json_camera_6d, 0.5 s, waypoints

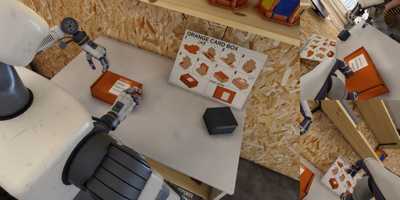R -65 0 833, 48 -7 88, 31 -92 -24, 51, tips 15 14 125, 23 80 125, 6 79 125, -10 40 66, -21 39 59. L -246 -153 974, -1 66 75, -96 -22 18, 39, tips 15 -19 125, 24 -72 125, 6 -73 126, -10 -41 66, -21 -39 60. Base. Camera 823, 8 -64 -77
{"right": {"position": [-0.065, 0.000, 0.833], "rotation": [-0.823, -0.381, 0.422, 0.305, -0.922, -0.237], "gripper": 0.051, "thumb": [0.015, 0.014, 0.125], "index": [0.023, 0.080, 0.125], "middle": [0.006, 0.079, 0.125], "ring": [-0.010, 0.040, 0.066], "little": [-0.021, 0.039, 0.059]}, "left": {"position": [-0.246, -0.153, 0.974], "rotation": [-0.285, 0.722, -0.630, -0.959, -0.218, 0.183], "gripper": 0.039, "thumb": [0.015, -0.019, 0.125], "index": [0.024, -0.072, 0.125], "middle": [0.006, -0.073, 0.126], "ring": [-0.010, -0.041, 0.066], "little": [-0.021, -0.039, 0.060]}, "base": [0.000, 0.000, 0.000]}

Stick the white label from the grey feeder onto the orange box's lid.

{"right": {"position": [-0.064, 0.000, 0.833], "rotation": [-0.824, -0.381, 0.420, 0.305, -0.922, -0.237], "gripper": 0.051, "thumb": [0.015, 0.013, 0.125], "index": [0.023, 0.080, 0.125], "middle": [0.006, 0.079, 0.125], "ring": [-0.009, 0.040, 0.066], "little": [-0.020, 0.039, 0.060]}, "left": {"position": [-0.152, -0.133, 0.998], "rotation": [-0.377, 0.694, -0.614, -0.923, -0.340, 0.182], "gripper": 0.033, "thumb": [0.015, -0.021, 0.124], "index": [0.024, -0.072, 0.125], "middle": [0.006, -0.072, 0.125], "ring": [-0.010, -0.040, 0.066], "little": [-0.021, -0.039, 0.060]}, "base": [0.000, 0.000, 0.000]}
